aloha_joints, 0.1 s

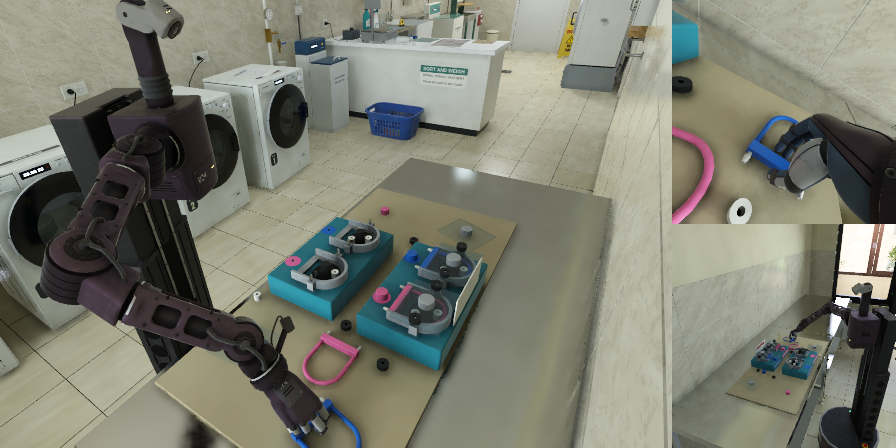R joints 73 80 -106 89 47 -29 80, 475 -470 26, 12 17 -98, 81 -58 0, 22, tips 13 22 104, 20 57 105, 5 56 105, -8 34 55, -18 32 49. Torso joints 738. Base. Camera 605 -854 691, -15 82 -55, 99 15 -5
[1.279, 1.397, -1.843, 1.554, 0.820, -0.515, 1.403, 0.27, 0.013, 0.022, 0.104, 0.020, 0.057, 0.105, 0.005, 0.056, 0.105, -0.008, 0.034, 0.055, -0.018, 0.032, 0.049, 0.738, 0.000, 0.000, 0.000]

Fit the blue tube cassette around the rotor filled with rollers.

[1.271, 1.393, -1.843, 1.546, 0.810, -0.507, 1.414, 0.19, 0.013, 0.024, 0.104, 0.020, 0.052, 0.105, 0.005, 0.051, 0.105, -0.008, 0.034, 0.055, -0.018, 0.032, 0.050, 0.738, 0.000, 0.000, 0.000]
